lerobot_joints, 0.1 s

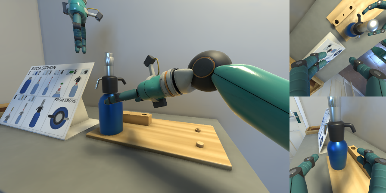R joints 65 10 -36 98 51 -49 80, 491 230 139, 26 92 -30, 96 -27 1, 97, tips 0 -58 145, 12 56 146, -12 57 146. L joints 126 86 -80 75 -74 111 -114, 504 426 314, -1 1 -100, -68 -74 0, 56, tips 0 37 145, 12 -36 146, -12 -36 146. Torso joints 424. Base. Head 23 8. Camera 187 36 197, 91 39 -15, 39 -92 0
{"right_j1.pos": 65.4, "right_j2.pos": 10.5, "right_j3.pos": -36.2, "right_j4.pos": 97.7, "right_j5.pos": 50.5, "right_j6.pos": -49.3, "right_j7.pos": 79.7, "right_grip.pos": 77, "right_thumb_x.pos": 0.0, "right_thumb_y.pos": -57.8, "right_thumb_z.pos": 145.2, "right_index_x.pos": 11.5, "right_index_y.pos": 56.2, "right_index_z.pos": 146.4, "right_middle_x.pos": -11.5, "right_middle_y.pos": 56.5, "right_middle_z.pos": 146.3, "left_j1.pos": 125.9, "left_j2.pos": 86.4, "left_j3.pos": -80.3, "left_j4.pos": 75.0, "left_j5.pos": -74.2, "left_j6.pos": 111.4, "left_j7.pos": -113.8, "left_grip.pos": 44, "left_thumb_x.pos": 0.0, "left_thumb_y.pos": 37.2, "left_thumb_z.pos": 145.0, "left_index_x.pos": 11.5, "left_index_y.pos": -35.9, "left_index_z.pos": 146.4, "left_middle_x.pos": -11.5, "left_middle_y.pos": -35.9, "left_middle_z.pos": 146.3, "t1.pos": 424.1, "forward.pos": 0.0, "left.pos": 0.0, "turn_left.pos": 0.0, "pan.pos": 23.1, "tilt.pos": 8.4}

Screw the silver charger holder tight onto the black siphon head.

{"done": true}
